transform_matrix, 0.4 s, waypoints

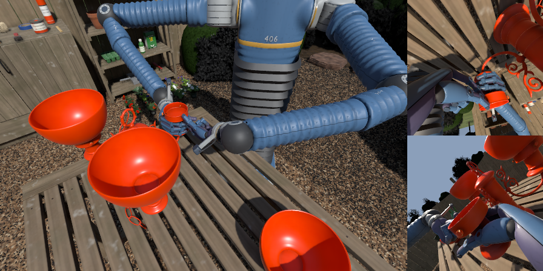R 568 -305 156, 42 91 0, 91 -42 1, 28, tips 15 4 145, 23 51 142, 6 43 138, -10 57 139. L 589 -292 198, -59 -80 12, 28 -7 96, 0, tips 22 -26 145, 23 -49 142, 5 -31 68, -8 -29 61. Camera 1111 -133 651, -70 -14 -70, -17 99 -3
right matrix: -0.007 0.909 0.416 0.568 0.007 -0.416 0.910 -0.305 1.000 0.009 -0.004 0.156; gripper: 0.028; thumb: 0.015 0.004 0.145; index: 0.023 0.051 0.142; middle: 0.006 0.043 0.138; ring: -0.010 0.057 0.139
left matrix: 0.755 0.283 -0.591 0.589 -0.598 -0.071 -0.798 -0.292 -0.268 0.956 0.116 0.198; gripper: 0.000; thumb: 0.022 -0.026 0.145; index: 0.023 -0.049 0.142; middle: 0.005 -0.031 0.068; ring: -0.008 -0.029 0.061

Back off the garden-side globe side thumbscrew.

right matrix: 0.002 0.910 0.415 0.568 0.007 -0.415 0.910 -0.305 1.000 0.001 -0.007 0.155; gripper: 0.014; thumb: 0.016 0.014 0.146; index: 0.021 0.040 0.139; ring: -0.011 0.054 0.138
left matrix: 0.551 0.625 -0.553 0.589 -0.438 -0.347 -0.829 -0.294 -0.710 0.699 0.083 0.203; thumb: 0.024 -0.034 0.144; index: 0.022 -0.042 0.139; middle: 0.005 -0.030 0.068
